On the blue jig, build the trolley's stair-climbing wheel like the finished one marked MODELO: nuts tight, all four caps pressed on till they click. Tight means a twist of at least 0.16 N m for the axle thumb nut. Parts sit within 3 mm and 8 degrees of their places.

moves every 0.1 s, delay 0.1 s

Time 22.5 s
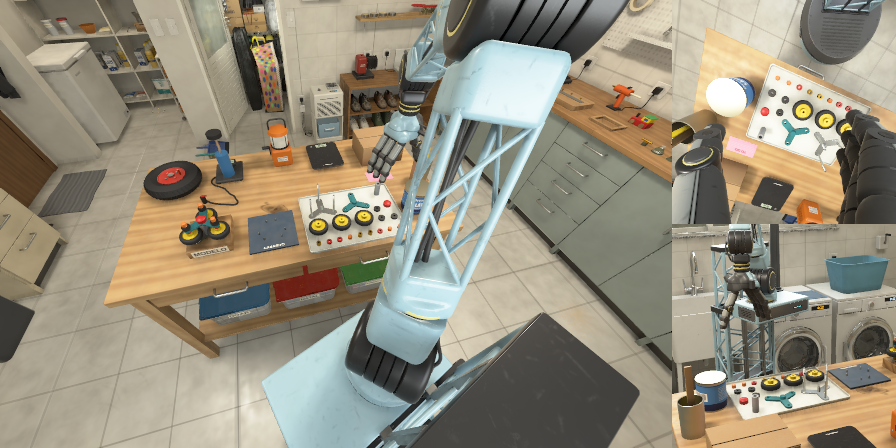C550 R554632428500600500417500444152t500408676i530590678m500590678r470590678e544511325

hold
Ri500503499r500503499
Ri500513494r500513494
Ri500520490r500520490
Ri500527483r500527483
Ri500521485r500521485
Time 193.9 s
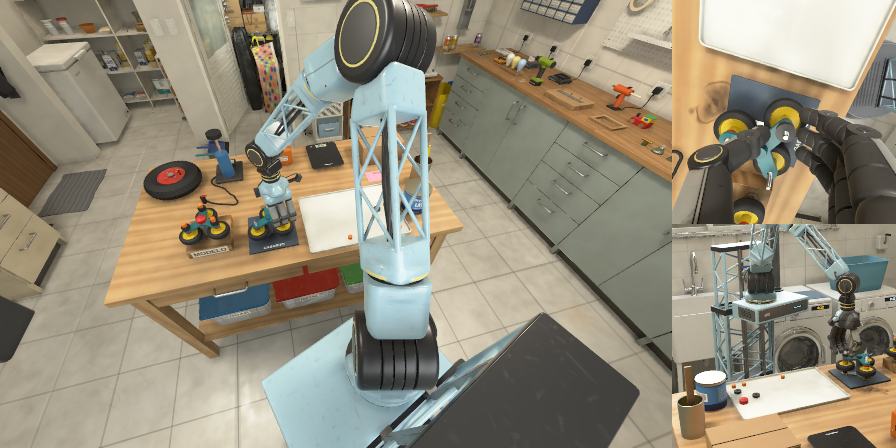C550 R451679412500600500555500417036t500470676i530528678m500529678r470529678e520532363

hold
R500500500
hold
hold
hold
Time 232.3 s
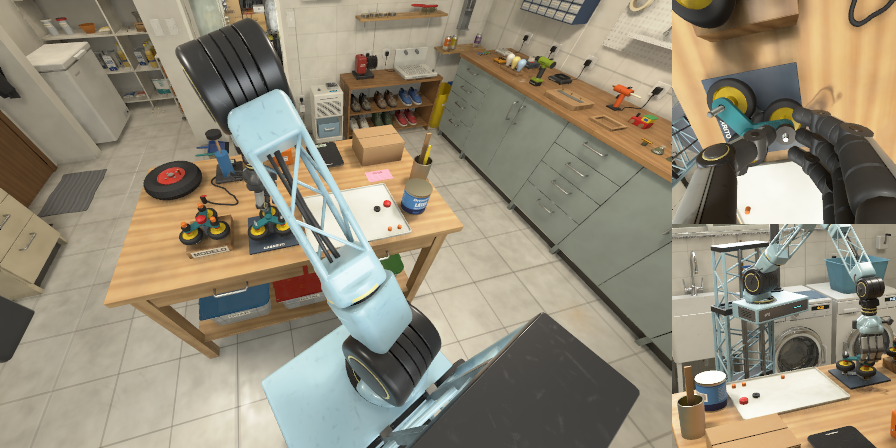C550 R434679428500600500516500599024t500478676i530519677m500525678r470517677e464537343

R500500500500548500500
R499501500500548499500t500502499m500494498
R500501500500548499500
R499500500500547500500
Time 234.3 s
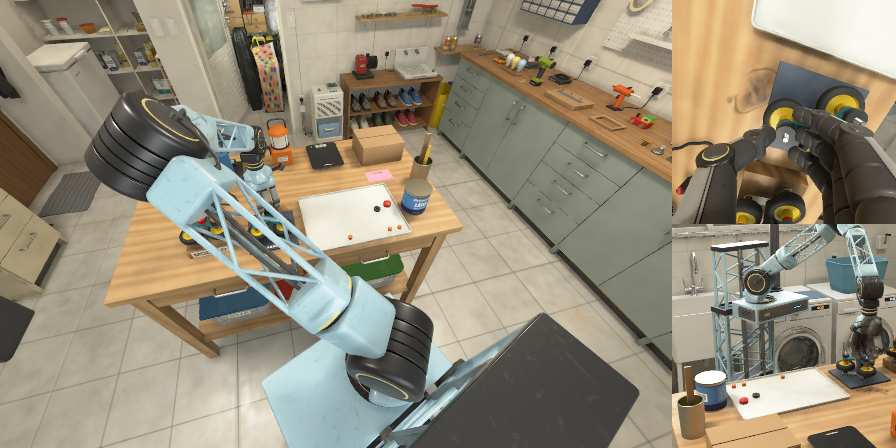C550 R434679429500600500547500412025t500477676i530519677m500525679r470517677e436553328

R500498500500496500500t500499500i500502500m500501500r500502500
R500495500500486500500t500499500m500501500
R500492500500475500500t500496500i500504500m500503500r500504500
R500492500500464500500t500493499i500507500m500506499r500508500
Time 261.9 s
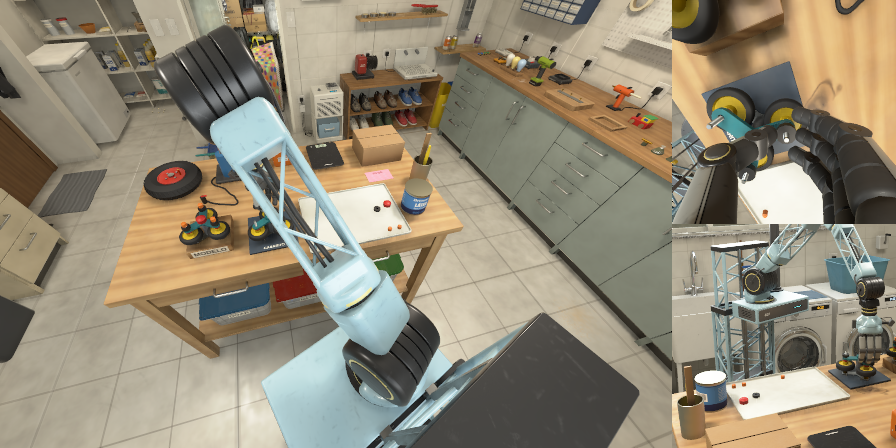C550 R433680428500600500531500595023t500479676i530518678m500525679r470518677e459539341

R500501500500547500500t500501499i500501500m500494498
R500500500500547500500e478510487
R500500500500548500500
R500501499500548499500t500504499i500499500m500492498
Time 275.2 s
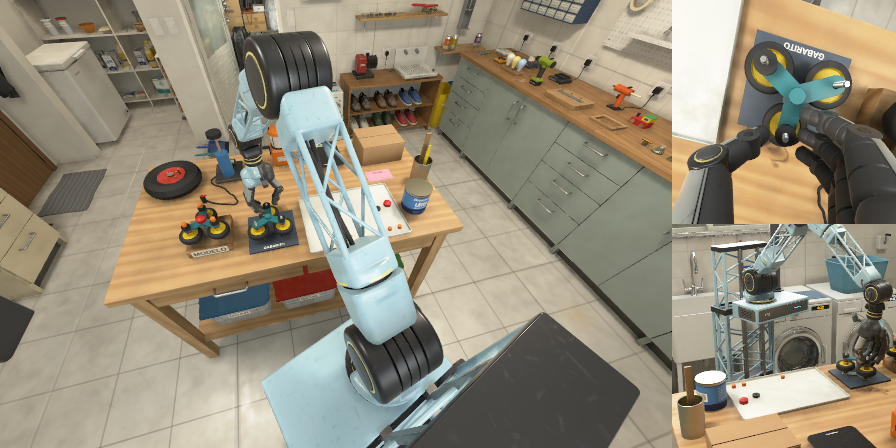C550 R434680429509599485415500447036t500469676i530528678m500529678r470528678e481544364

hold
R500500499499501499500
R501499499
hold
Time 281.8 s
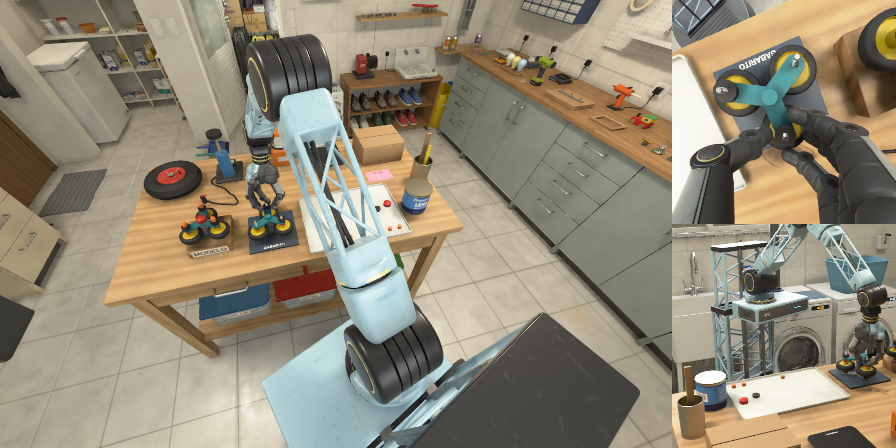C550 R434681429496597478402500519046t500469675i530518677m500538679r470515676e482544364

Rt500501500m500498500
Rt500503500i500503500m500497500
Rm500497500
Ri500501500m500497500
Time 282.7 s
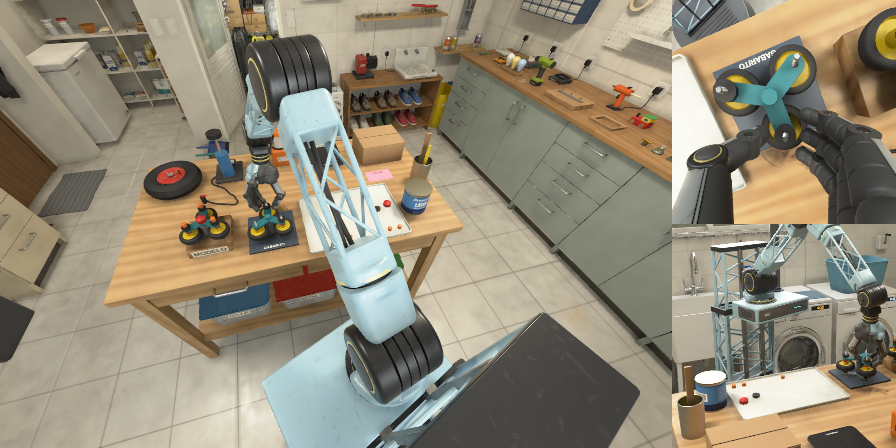C550 R434680429496597478402500519040t500468676i530529678m500532678r470529678e482543364

R500484499507500499500m500497500
R502477498512500498500e496474469
R514475499513500497500
R529481502512500497500
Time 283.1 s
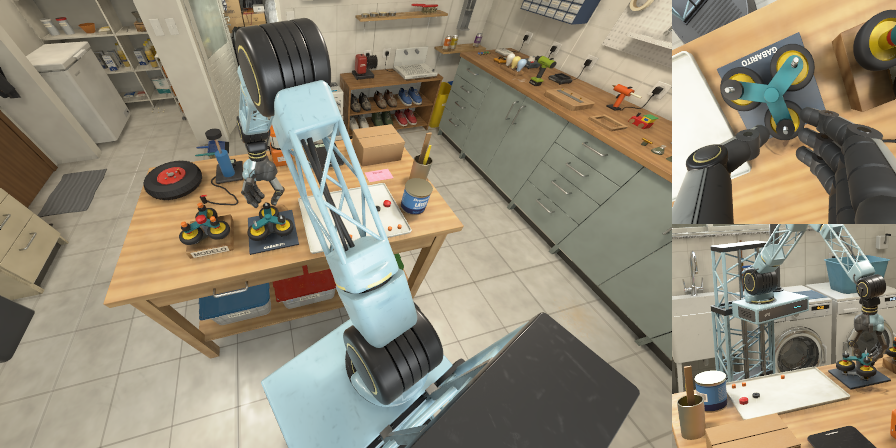C550 R437673430498600491402500519038t500468676i530529678m500530678r470529678e482534354

R545491506508500498500
R553498507504500499500
R555503508
R555505508501500499500
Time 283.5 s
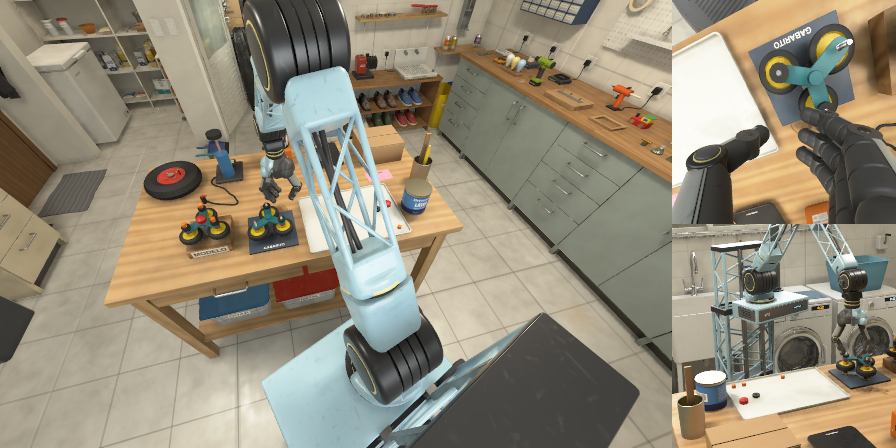C550 R458671432500600499402500519038t500468676i530529678m500529678r470529678e491528350

R555505508
R555506507500500500500
R556507508
R555507508
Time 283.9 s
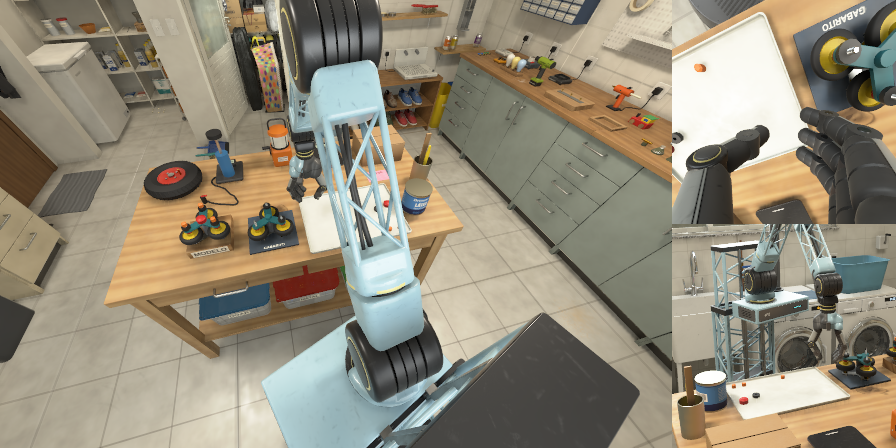C550 R482674435499600500402499519038t500468676i530529678m500529678r470529678e502526352

R555507508
R555507508
R555507508
R555507508e520503508
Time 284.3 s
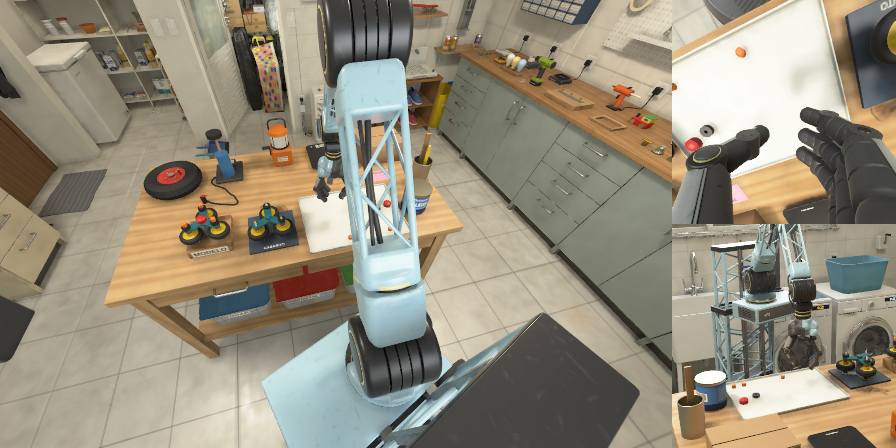C550 R509677439499600500402499519038t500468676i530529678m500529678r470529678e513527356

R554507508
R553508508
R551509507
R548511507
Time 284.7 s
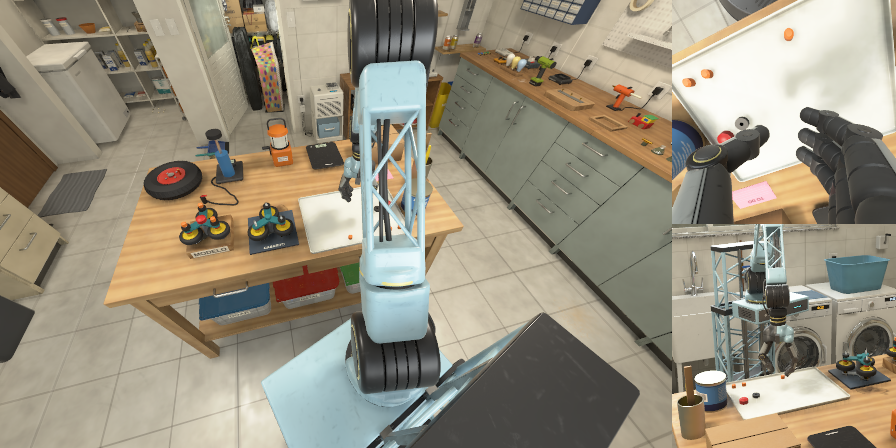C550 R529680442499600500402499519038t500468676i530529678m500529678r470529678e522529360

R544514506
R540517505
R528519504
R514519502
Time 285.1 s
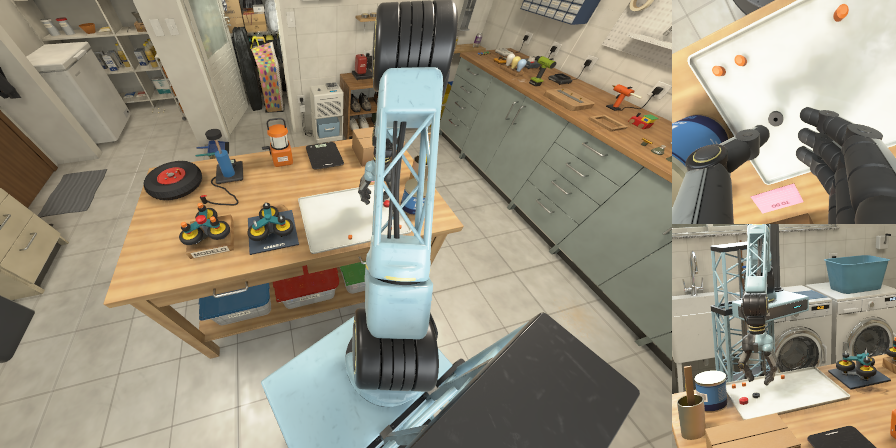C550 R546687444499600500402499519038t500468676i530529678m500529678r470529678e531534366

R504513500
R501504500
hold
hold
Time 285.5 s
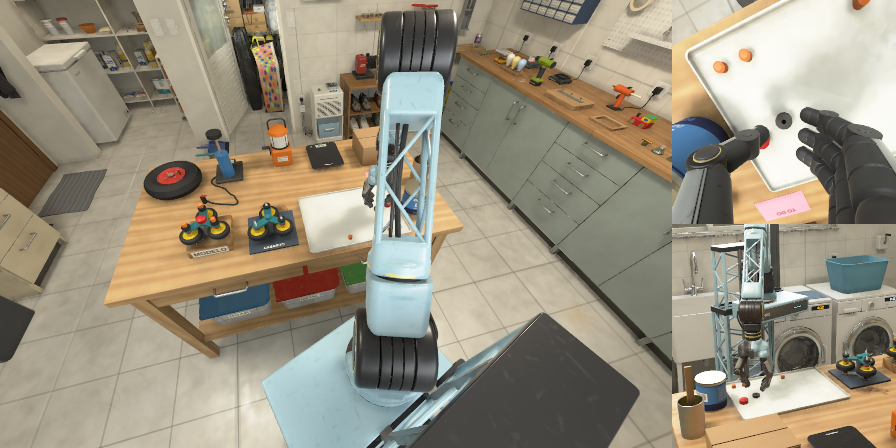C550 R547691445500600500402500519038t500468676i530529678m500529678r470529678e532536368

hold
hold
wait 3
R500508499
R500516498
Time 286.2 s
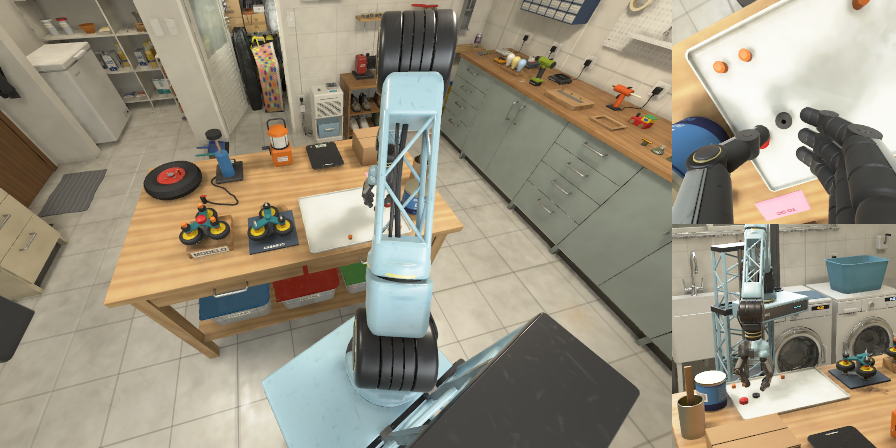C550 R547692444500600500402500519038t500468676i530529678m500529678r470529678e532536369

R500520499
R500518500
R500515500
R500511500
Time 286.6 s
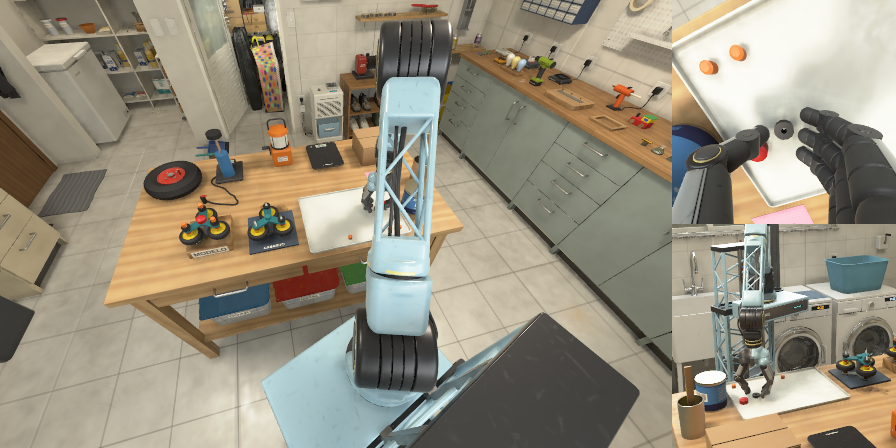C550 R547700444500600500402500519038t500468676i530529678m500529678r470529678e533541373

R500506500
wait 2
Rt500501500i500498500m500498500r500499500
Rt500505500i500495500m500495500r500495500
Rt500508500
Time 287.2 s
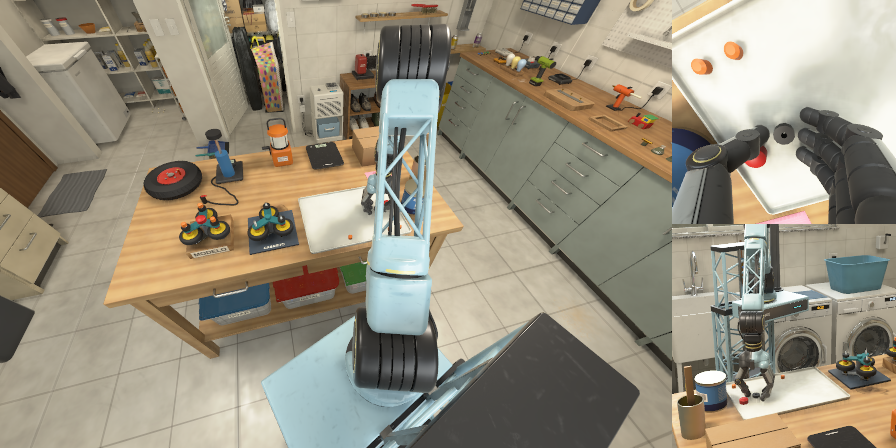C550 R547701444500600500402500519035t500469676i530527678m500528678r470528678e533541373

Rt500504500i500495500m500495500r500495500
Rt500504500i500495500m500495500r500495500
Rt500500501i500499500m500499500r500501500
Rt500508498i500497499m500496499r500497499
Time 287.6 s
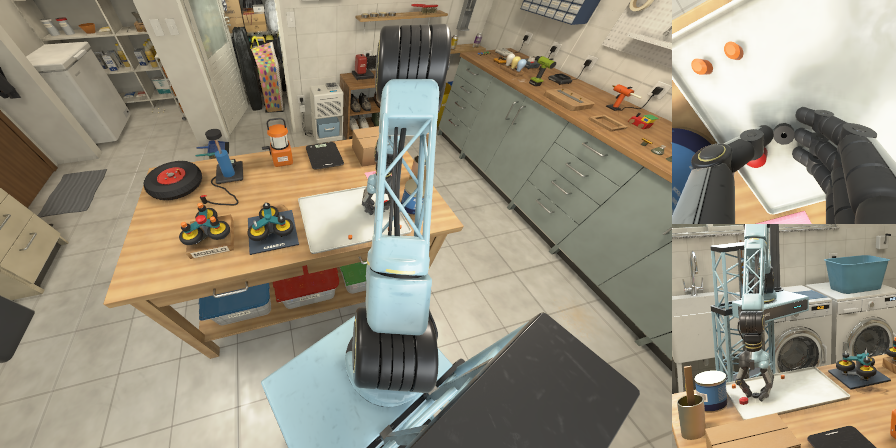C550 R547701444500600500402500519026t500474676i530522678m500523678r470523678e533541373

Rt500515495i500494498m500493498r500494498
R500500500t500515494i500493498m500492497r500493498
R500497500t500513495i500494498m500490497r500494498
R500493500t500509497i500497499m500487496r500497499
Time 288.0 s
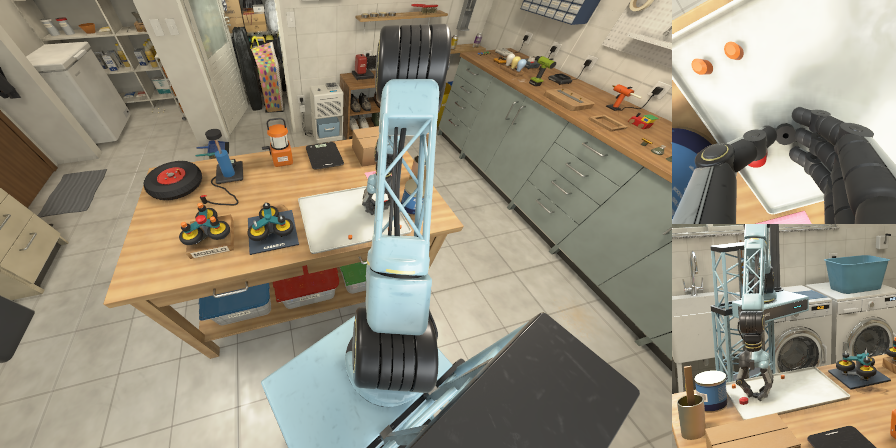C550 R547701444500600500402500519022t500480674i530516676m500526679r470517676e533541373

R499485500t500506498r500499500
R499476499500499500500t500505499
R497464498500498500500i500501501
R494453498500496500500t500505499e492476474
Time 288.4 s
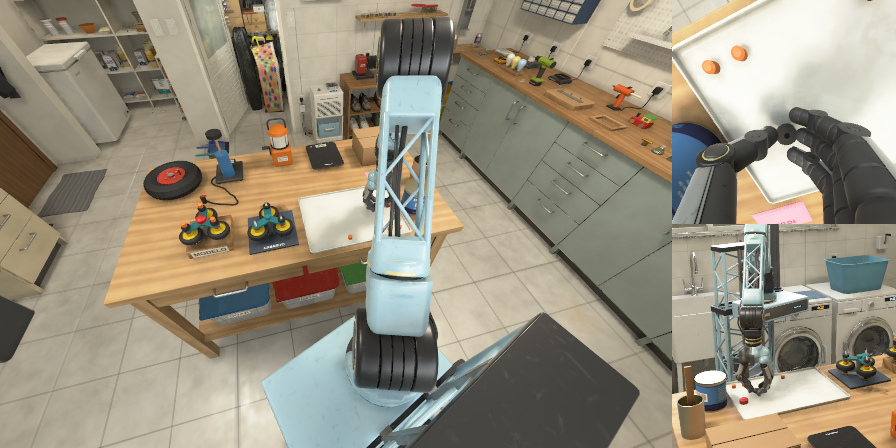C550 R547693444500600500402500518022t500480674i530515676m500525679r470516676e533535367

R487449496500493500500m500489498r500501501
R480450494500489500500t500505499m500491498
R472455491499483500500t500504499i500501500r500501501
R464462488499478500500t500503499m500492497r500501500
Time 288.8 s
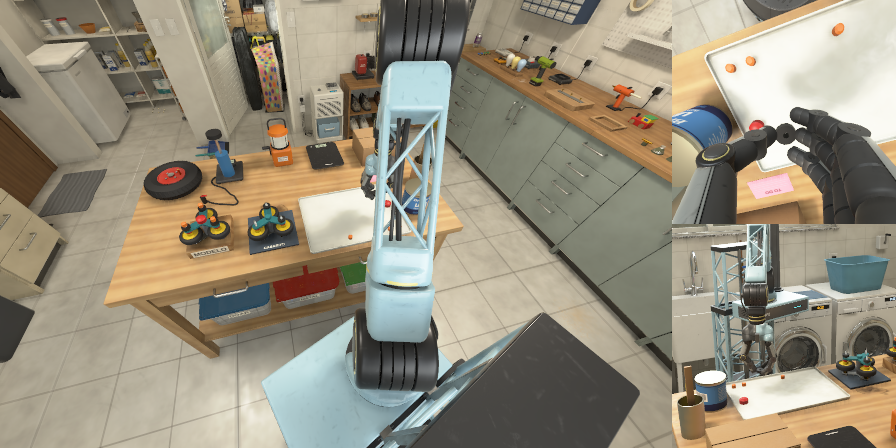C550 R540671442500600501400500505023t500479675i530516677m500525679r470517677e529524354

R456473485499475500500t500502499i500502500r500502500
R451481483500472500500i500502501m500493498
R449489484500470500500m500492498
R448496483499470500500t500505499i500500501m500492498
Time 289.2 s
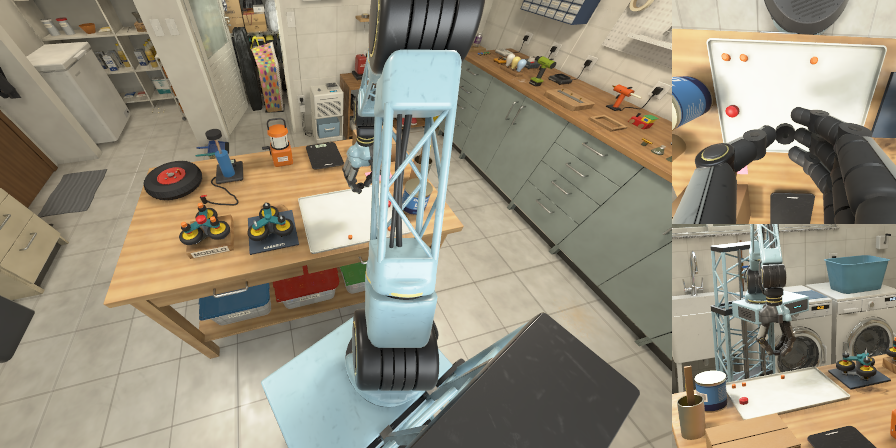C550 R520660435500600501406500466024t500477675i530518677m500524679r470519677e525518344

R447499483499470500500i500499499m500491497r500499500
R447501482500469500500i500499499
R447500482500469501500
R447500483500469501500m500492498
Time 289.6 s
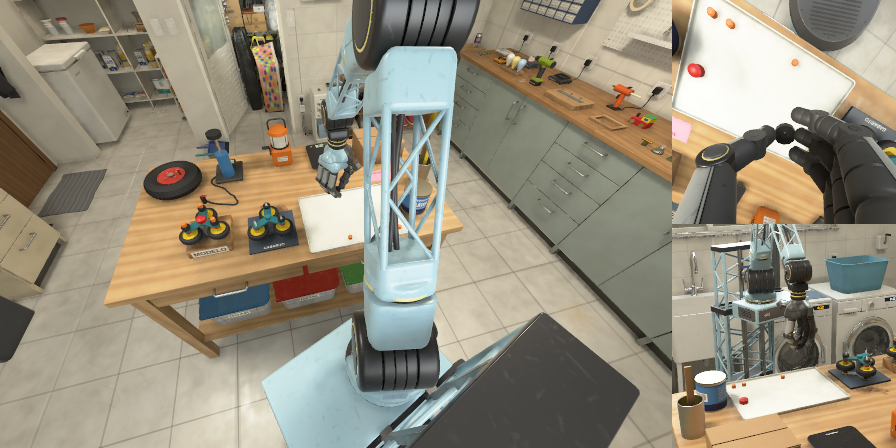C550 R498660428501600500432501427023t500477676i530517677m500524678r470518677e520517342

R448501483500469500500
R448501482499470500500m500493498
R447500482499470501500t500504499
R448500483500470501500m500493498r500501500
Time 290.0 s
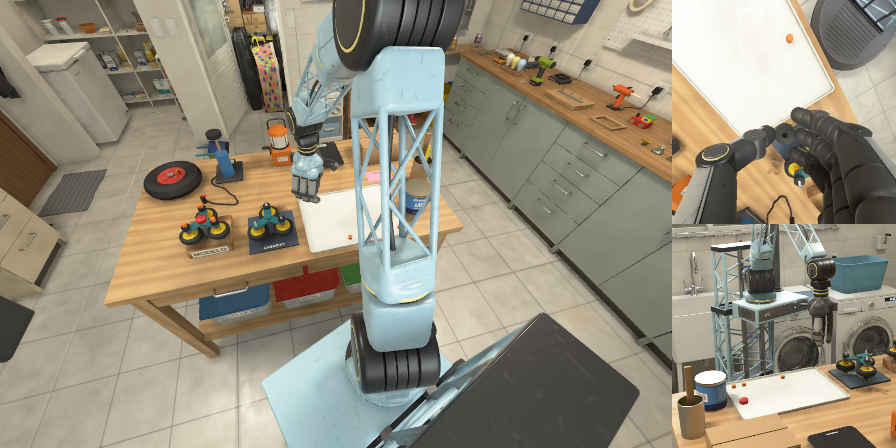C550 R475660420501600500472500404023t500477676i530517677m500524679r470518677e516517342

R448500483500470501500i500501501
R448500483500470500500e484505505
R449501483500470500500e483506506
R451501484500471501500e485507508
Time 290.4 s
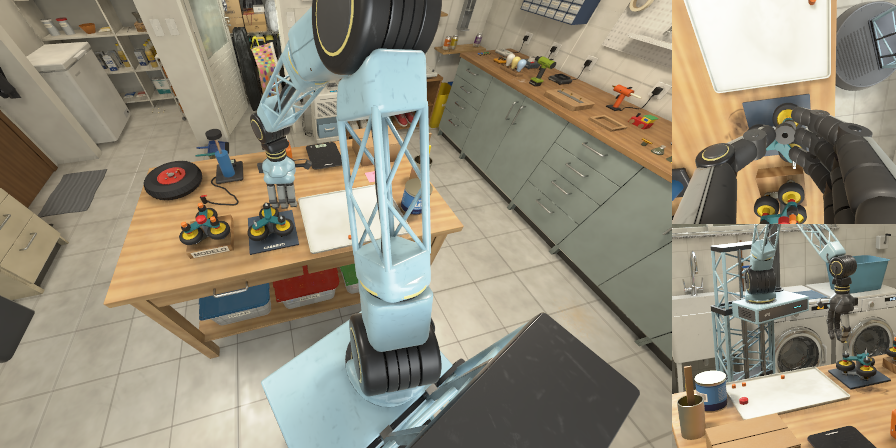C550 R452660413501600500518500402023t500477676i530518677m500524679r470519677e509520344

R454501485500473501500t500503499
R457500486500475501500
R465501488500480501500
R475501491500485501500
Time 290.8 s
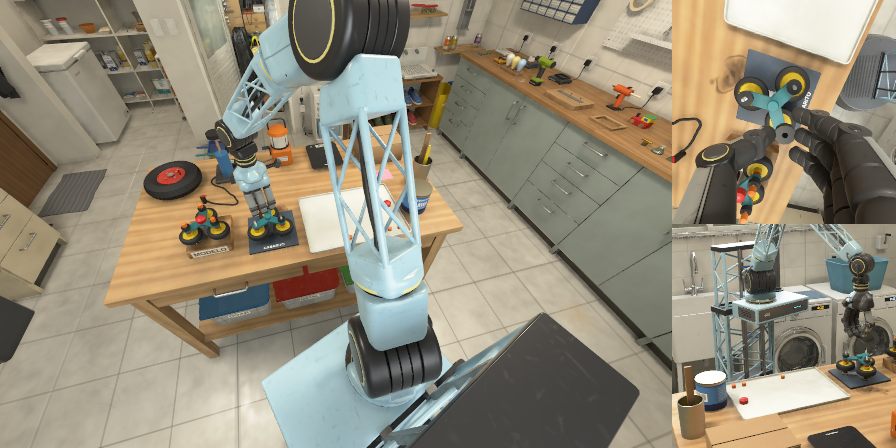C550 R432661407500600500555500416024t500477676i530518678m500524679r470519677e503523348

R487501496500492500500
hold
hold
R501499500
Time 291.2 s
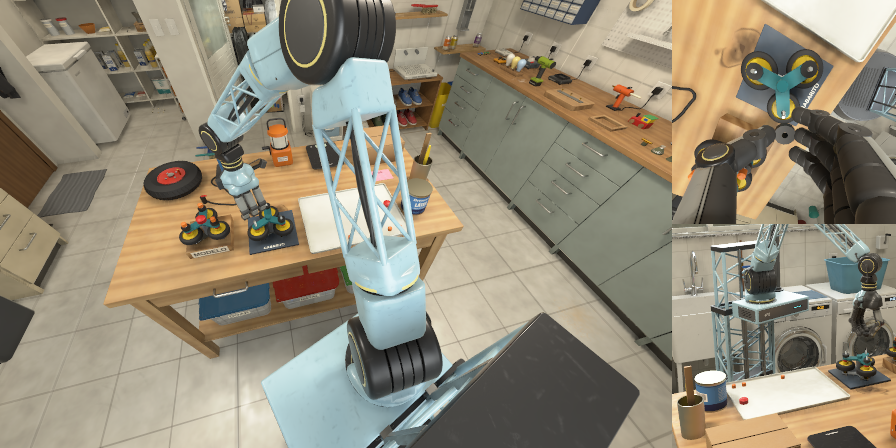C550 R427661405500600500563500423024t500477676i530518678m500524679r470519677e502524349

hold
hold
hold
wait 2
R500509500
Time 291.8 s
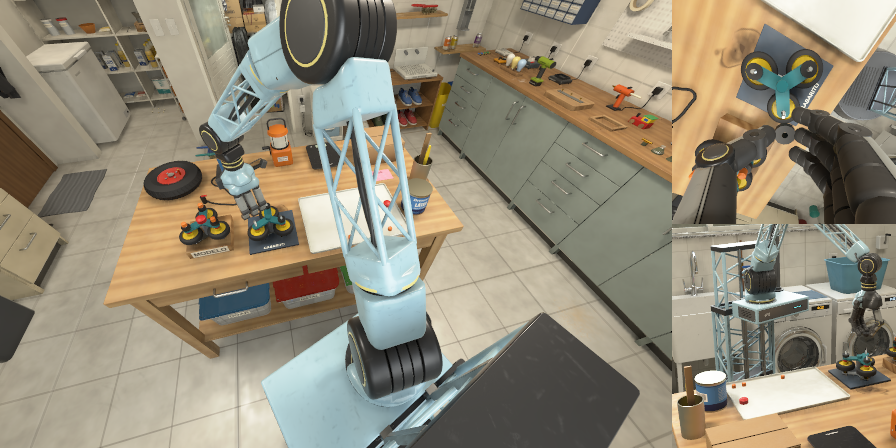C550 R427661405500600500563500422024t500477676i530518678m500524679r470519677e502524349

R500518501
R500522502
R500521501
R500517500
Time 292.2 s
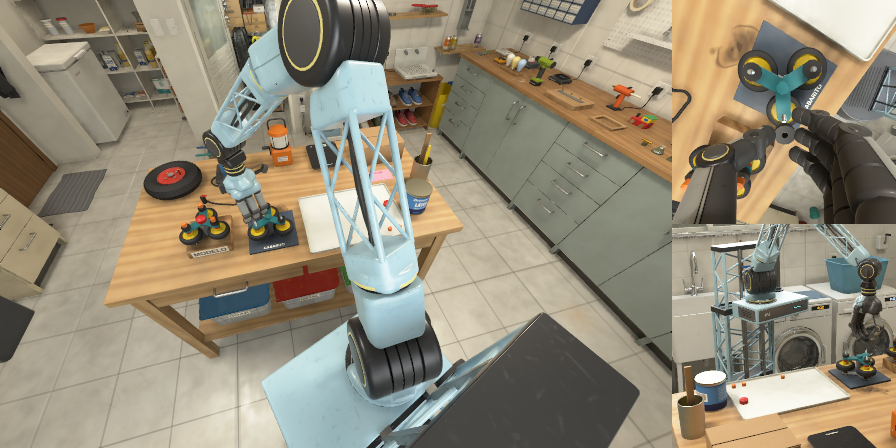C550 R427669406500600500563500422024t500477676i530518678m500524679r470519677e500527353

R500513500
R500511500
R500510500
R500509500
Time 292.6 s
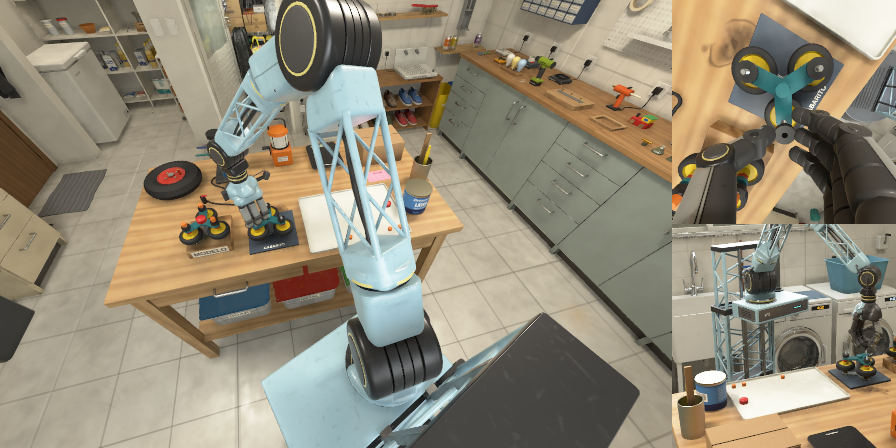C550 R427675405500600500563500422024t500477676i530518678m500524679r470519677e498530356

R500509500
R500509500
R500509500
hold
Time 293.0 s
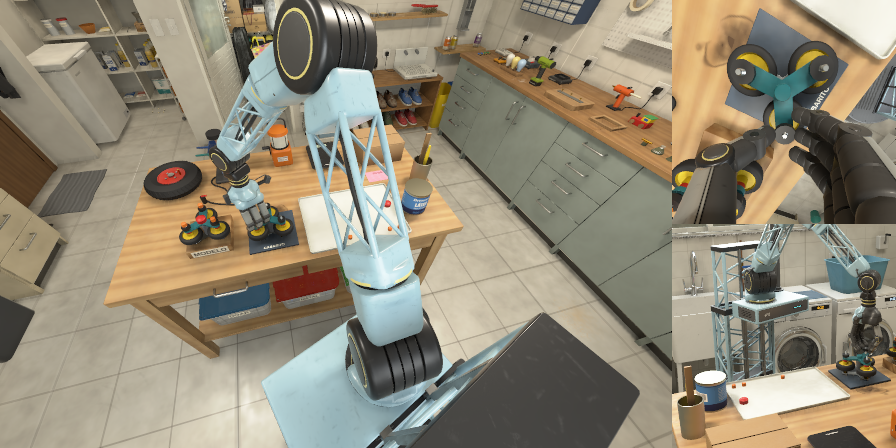C550 R427679406500600500563500422024t500477676i530518678m500524679r470519677e497531357

hold
hold
R500501500t500505499
R500501500500503500500
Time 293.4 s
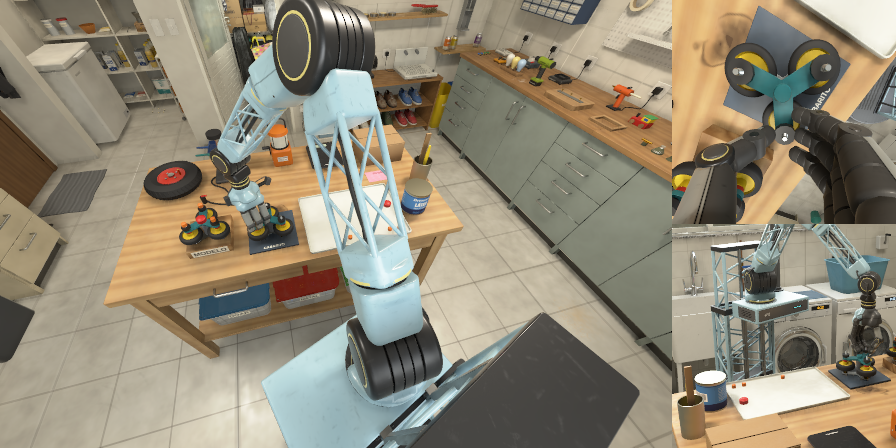C550 R427679406500600500563500422023t500477676i530518678m500523678r470519677e497531357

R500501500500520500500
R501501500500539500500m500494499
R501501500500548500500
R501501500500549500500t500504499r500500501
